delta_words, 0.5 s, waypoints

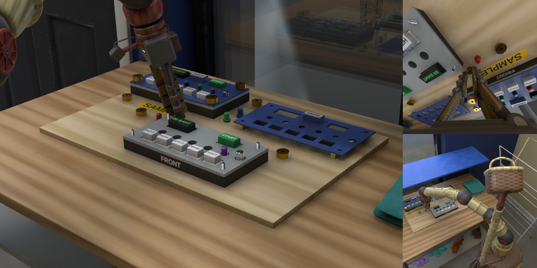R -71 544 1296, 24 97 8, -33 1 95, 11. Base. Camera 589, -1 42 91, 100 3 0

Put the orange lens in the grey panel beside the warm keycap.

R left 5 up 17 near 1 close 4 B500500500
